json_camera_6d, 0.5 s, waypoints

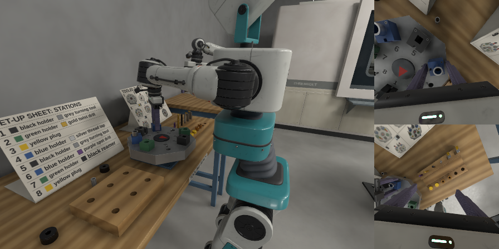R 37 -199 1124, -9 94 33, 90 -7 44, 128. L -168 8 1018, -2 94 35, -36 -33 87, 60. Base. Camera 472, 2 -94 -35
{"right": {"position": [0.037, -0.199, 1.124], "rotation": [-0.436, -0.337, 0.834, 0.895, -0.067, 0.441], "gripper": 0.128}, "left": {"position": [-0.168, 0.008, 1.018], "rotation": [-0.934, 0.110, -0.341, -0.357, -0.329, 0.874], "gripper": 0.060}, "base": [0.000, 0.000, 0.000]}

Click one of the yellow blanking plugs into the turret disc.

{"right": {"position": [0.033, -0.120, 1.119], "rotation": [-0.243, -0.344, 0.907, 0.967, -0.017, 0.253], "gripper": 0.093}, "left": {"position": [-0.171, -0.045, 0.965], "rotation": [-0.934, 0.109, -0.341, -0.358, -0.330, 0.873], "gripper": 0.060}, "base": [0.000, 0.000, 0.000]}
